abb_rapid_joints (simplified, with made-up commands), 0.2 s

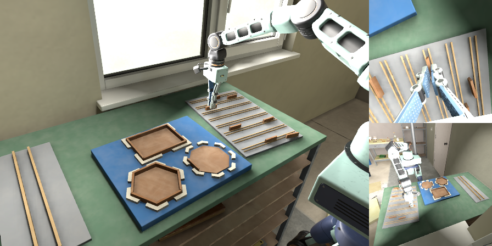R joints 30 72 39 58 -42 62 -70, 670 -138 57, 1 0 -100, 97 -22 1, 5. Torso joints 414. Base. Camera -1 645 620, 61 -57 -55, -66 -75 4
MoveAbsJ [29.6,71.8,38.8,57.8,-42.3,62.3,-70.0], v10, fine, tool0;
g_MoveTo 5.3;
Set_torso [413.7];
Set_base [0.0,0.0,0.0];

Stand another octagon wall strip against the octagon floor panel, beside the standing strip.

MoveAbsJ [30.2,68.2,39.5,61.9,-41.9,62.4,-70.1], v150, fine, tool0;
g_MoveTo 0.0;
Set_base [0.0,0.1,0.0];
